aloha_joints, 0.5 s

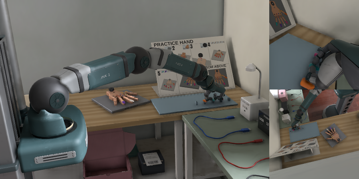R joints -26 77 39 21 38, 782 394 18, 2 42 -91, 100 -5 0, 2, tips 18 33 106, 19 57 108, 6 44 69. Torso joints 568. Base. Camera 125 -933 591, 19 93 -32, 97 -22 -6
[-0.460, 1.341, 0.684, 0.358, 0.663, 0.02, 0.018, 0.033, 0.106, 0.019, 0.057, 0.108, 0.006, 0.044, 0.069, 0.568, 0.000, 0.000, 0.000]

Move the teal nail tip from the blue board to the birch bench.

[-0.460, 1.338, 0.682, 0.360, 0.662, 0.00, 0.018, 0.034, 0.106, 0.019, 0.055, 0.107, 0.006, 0.044, 0.070, 0.568, 0.000, 0.000, 0.000]
